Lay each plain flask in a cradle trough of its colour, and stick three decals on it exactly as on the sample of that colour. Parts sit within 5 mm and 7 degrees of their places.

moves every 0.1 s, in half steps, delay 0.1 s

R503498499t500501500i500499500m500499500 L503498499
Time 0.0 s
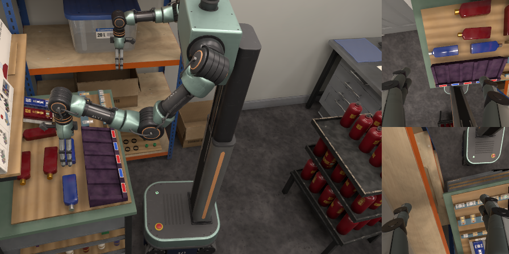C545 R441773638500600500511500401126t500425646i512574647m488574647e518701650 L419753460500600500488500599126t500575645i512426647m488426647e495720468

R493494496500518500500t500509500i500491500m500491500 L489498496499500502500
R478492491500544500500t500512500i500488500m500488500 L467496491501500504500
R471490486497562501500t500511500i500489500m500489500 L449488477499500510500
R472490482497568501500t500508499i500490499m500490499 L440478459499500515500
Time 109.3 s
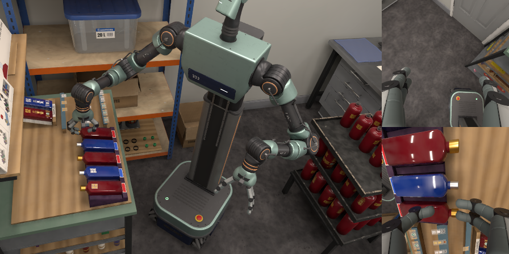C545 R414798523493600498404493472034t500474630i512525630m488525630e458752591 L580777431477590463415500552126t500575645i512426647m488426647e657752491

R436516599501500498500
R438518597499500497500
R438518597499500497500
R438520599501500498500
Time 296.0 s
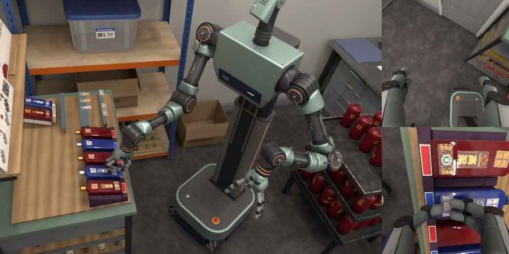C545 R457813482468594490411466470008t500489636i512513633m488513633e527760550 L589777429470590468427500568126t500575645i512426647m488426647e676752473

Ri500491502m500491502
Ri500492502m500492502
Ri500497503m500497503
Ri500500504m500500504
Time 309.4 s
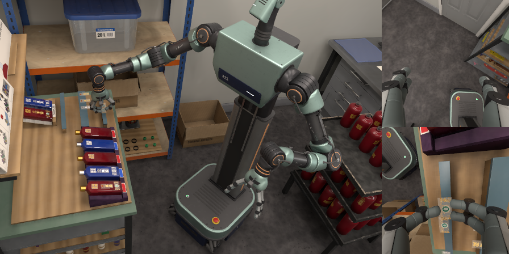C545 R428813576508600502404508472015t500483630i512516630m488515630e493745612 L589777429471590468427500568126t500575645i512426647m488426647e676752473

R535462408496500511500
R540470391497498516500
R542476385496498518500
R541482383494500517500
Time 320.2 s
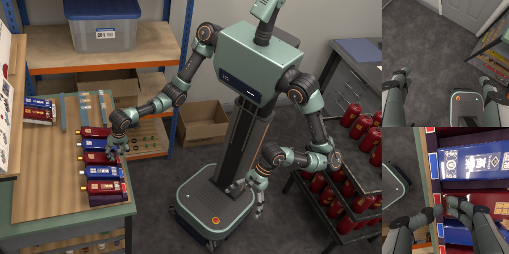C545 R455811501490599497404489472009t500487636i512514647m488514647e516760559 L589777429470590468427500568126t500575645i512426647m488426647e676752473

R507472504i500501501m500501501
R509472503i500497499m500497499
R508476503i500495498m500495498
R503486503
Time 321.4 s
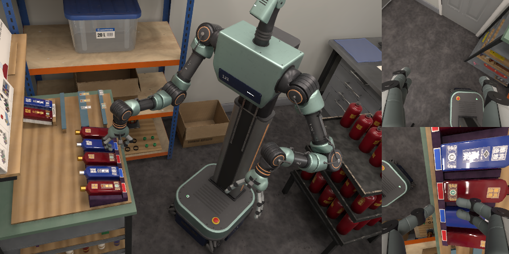C545 R455802508490599497404489472040t500471633i512528633m488529633e516761564 L589777429470590468427500568126t500575645i512426647m488426647e676752473

R467486611m500498499
R466492615501500498500t500498503m500495500
R465498619501500496500i500496499m500495499
R464500615t500505499i500499500m500497499
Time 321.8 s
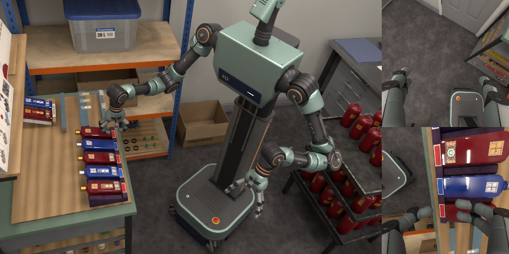C545 R448800531491600498404490472038t500469631i512524630m488526631e508761585 L589777429470590468427500568126t500575645i512426647m488426647e676752473

R463502616501500498500t500509495i500496499m500497498
R464504615501500498500t500516491i500491496m500492496
R463506616501500496500t500516492i500488495m500489495
R463506612t500497502i500503502m500502502
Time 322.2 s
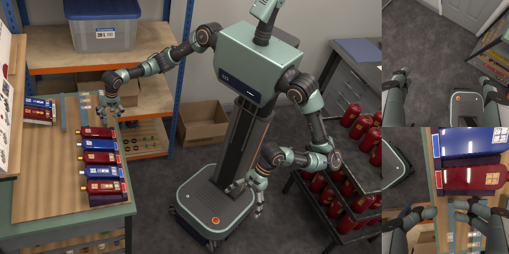C545 R439801555493600498404492472020t500481626i512518628m488519628e500751610 L589777429470590468427500568126t500575645i512426647m488426647e676752473

R462508614499500497500
R464512615499500497500
R464514615501500498500i500504501
R462514614501500498500
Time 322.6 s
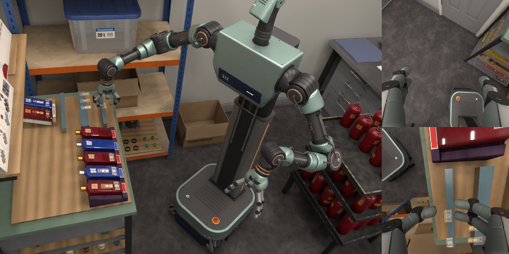C545 R431803579495600498404495472029t500476629i512522631m488522630e495735629 L589777429470590468427500568126t500575645i512426647m488426647e676752473

R463516610501500498500
R463520610501500498500
R466528609
R469532599503500499500
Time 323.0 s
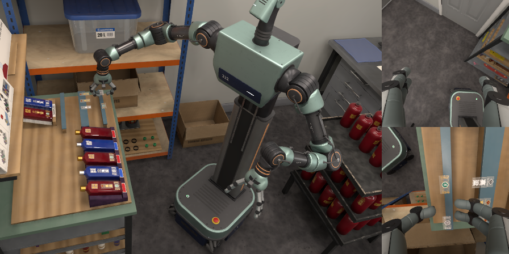C545 R422808603497600499404496472031t500475629i512523631m488523631e493725635 L589777429470590468427500568126t500575645i512426647m488426647e676752473

R477534577
R484532556
R492520529
R499506508
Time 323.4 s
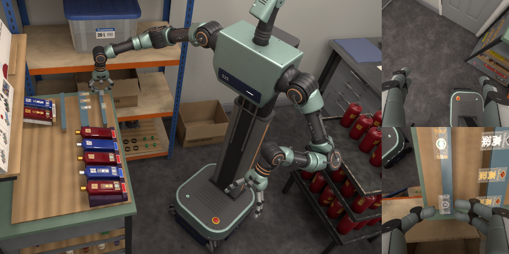C545 R417815618498600499404497472031t500475629i512523631m488523631e493729631 L589777429470590468427500568126t500575645i512426647m488426647e676752473

hold
hold
hold
hold
R503496499
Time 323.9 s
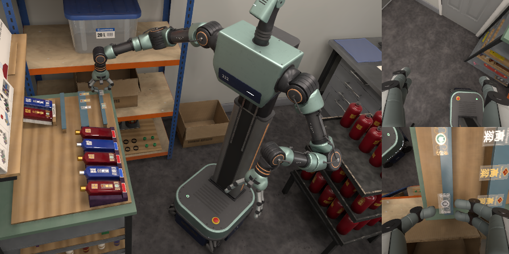C545 R417815618497600500404497472031t500475629i512523631m488523631e493730631 L589777429470590468427500568126t500575645i512426647m488426647e676752473

hold
hold
hold
R503504499
R501510498498498499500
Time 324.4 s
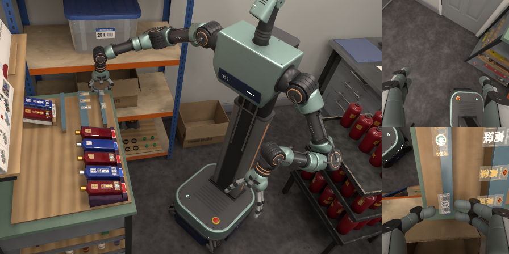C545 R417815618497600500404497472031t500475629i512523631m488523631e493730631 L589777429470590468427500568126t500575645i512426647m488426647e676753473

R501512498499498497500
R501512498
R503508499
R504506501
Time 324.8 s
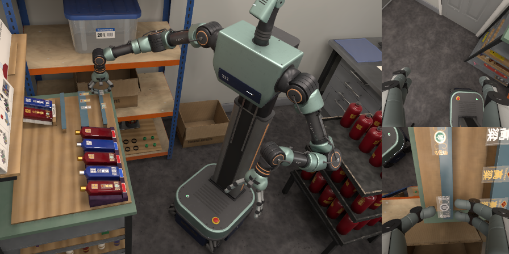C545 R417818617498600499404498471031t500475629i512523631m488523631e492732628 L589777429471590468427500568126t500575645i512426647m488426647e676753473

R503502503
R502500501
hold
hold
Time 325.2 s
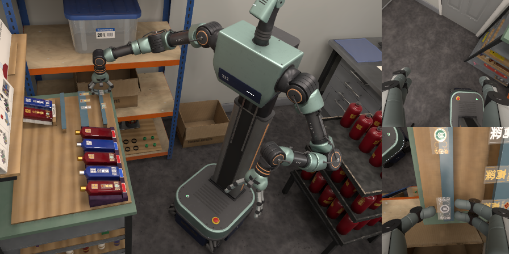C545 R417819617498600499404498471031t500475629i512523631m488523631e492733627 L589777429470590468427500568126t500575645i512426647m488426647e676752473

Rt500505500i500496500m500496500
Rt500506500i500495500m500495500
Ri500495500m500495500
R500496500t500501500i500495500m500495500
R498498499t500499499i500499499m500499499
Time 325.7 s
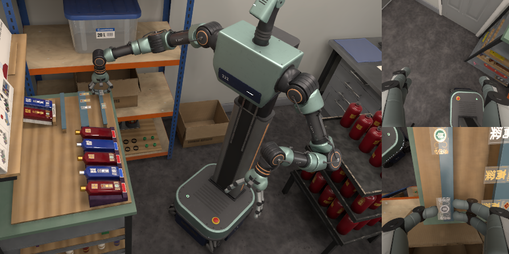C545 R417819617498600499404498471024t500479630i512520631m488520631e492733627 L589777429470590468427500568126t500575645i512426647m488426647e676752473

R498498499501500498500t500500499i500499499m500499499
R498498499
R498498499t500502499i500498499m500498499
R498498499500500500500t500502500
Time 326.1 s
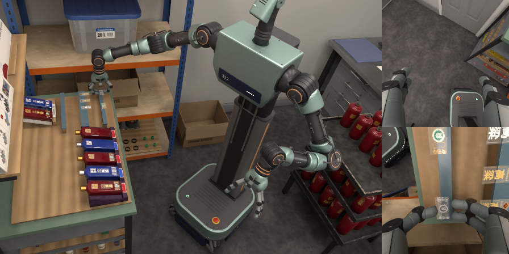C545 R416819617499600500404499471023t500478629i512518630m488518630e491734625 L589777429470590468427500568126t500575645i512426647m488426647e676753473

hold
Ri500499500m500499500
Rt500503499
hold
hold
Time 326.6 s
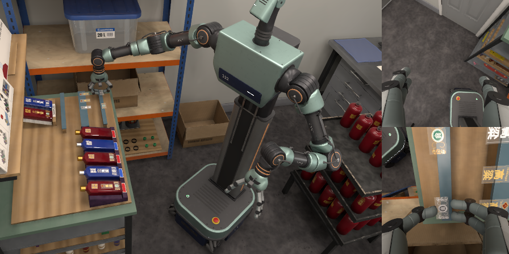C545 R416819617500600500404500471021t500478629i512517630m488516630e491734624 L589777429470590468427500568126t500575645i512426647m488426647e676753473

R502500501500500500500t500504499i500499500m500499500
R504500501501500498500t500504500i500501501m500501501
R504498501501500496500
R504498501503500492500
R502498501503500491500t500503500
R502498501502500488500
